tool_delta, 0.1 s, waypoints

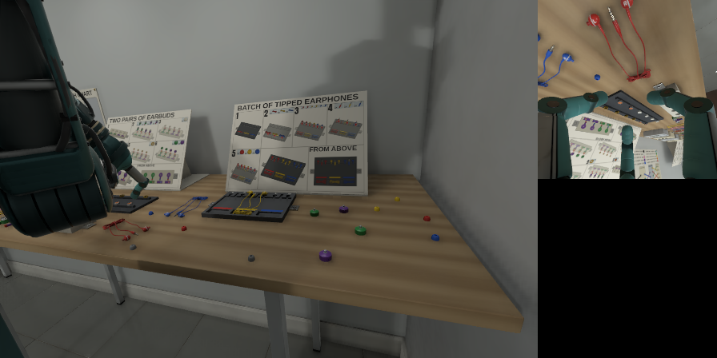R -390 171 550, -30 86 42, -95 -28 -11, 64, tips 0 -40 147, 35 20 147, -35 20 147. Base. Camera 255, -3 30 95, 100 10 0

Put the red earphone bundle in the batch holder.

R507496514499501499499t500500500i500500500m500500500 B500500500
